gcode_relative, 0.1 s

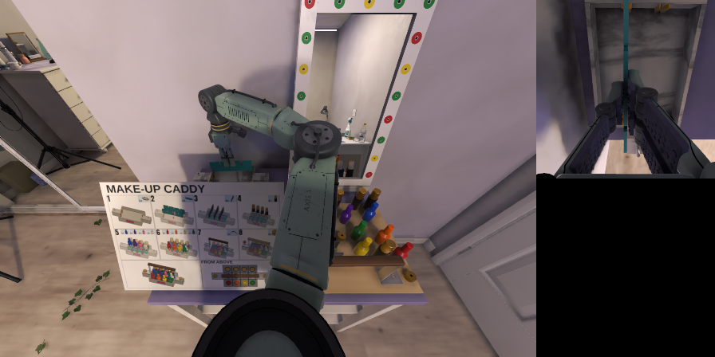R 801 158 103, 0 -5 -100, -100 0 0, 3. Base. Camera 238 0 554, 72 0 -70, 1 -100 0

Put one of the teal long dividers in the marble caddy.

G91 G1 X0.0 Y0.0 Z-2.5 A0.0 B0.0 C0.0 S0.2
